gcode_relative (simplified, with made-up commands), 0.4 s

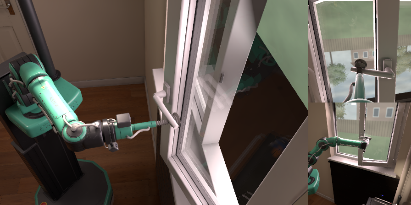R 737 104 1582, 64 77 -1, -77 64 -1, 40. Camera 970 -308 2180, -40 53 -75, 79 62 1

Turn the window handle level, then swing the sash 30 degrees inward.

G91 G1 X-9.8 Y-33.7 Z-0.1 A0.0 B0.2 C3.1 S40.0
